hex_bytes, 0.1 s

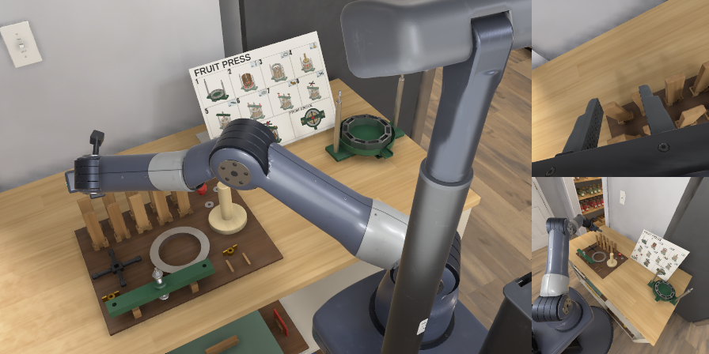R -439 832 899, -33 67 66, 93 10 37, 43. Base. Camera 1041, -3 68 73, 100 4 0

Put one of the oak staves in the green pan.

80677D83F82E82477B9AD800800800
